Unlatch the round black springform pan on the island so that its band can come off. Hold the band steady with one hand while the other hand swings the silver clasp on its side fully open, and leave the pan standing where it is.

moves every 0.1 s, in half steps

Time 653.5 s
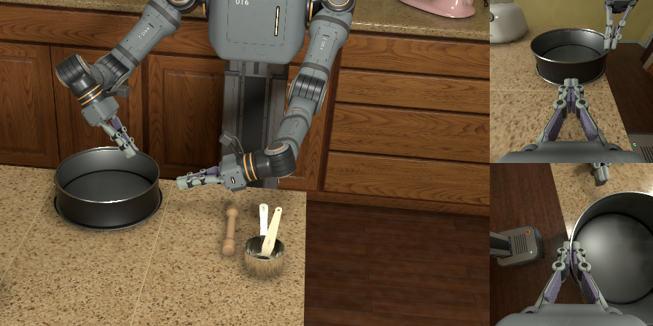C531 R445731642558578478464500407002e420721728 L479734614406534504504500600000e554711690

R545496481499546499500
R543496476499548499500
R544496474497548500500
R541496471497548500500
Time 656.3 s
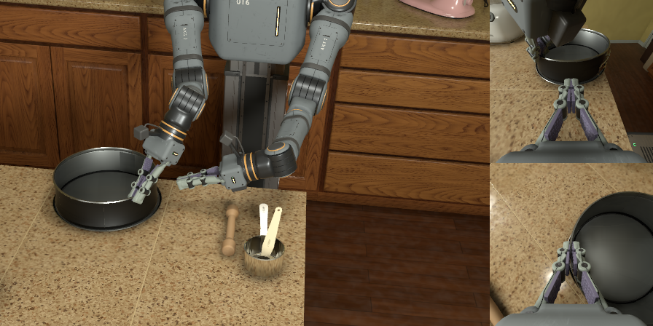C531 R454731594455579458432500573002e477710696 L479734613406534504504500600000e554711691

R463496474500546503500
R465496480499538501500
R472494488499528501500
R482494498499516501500
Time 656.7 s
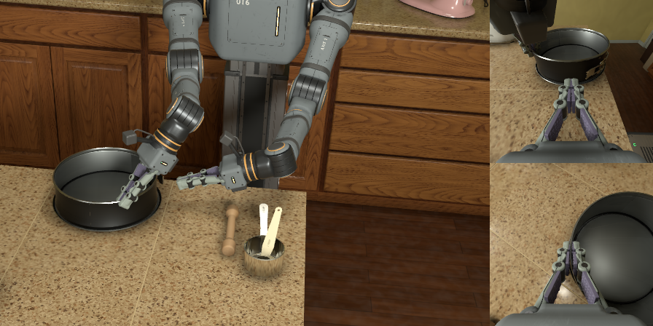C531 R448731589446578470452500588002e474693688 L479734613406534504504500600000e554711691

hold
R498496507501502501500
L503496506
hold
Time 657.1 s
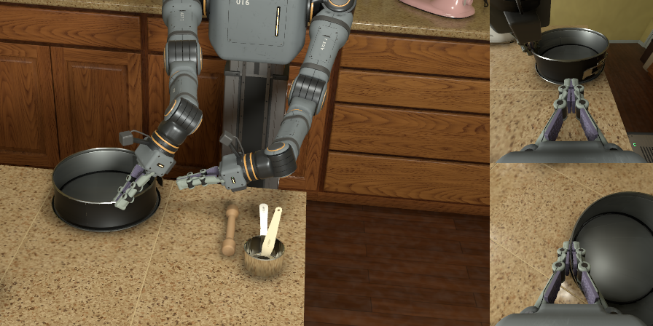C531 R447731588444578472455500589002e473687686 L479734613406534504504500600000e554711691

hold
hold
L488502505
L476506506
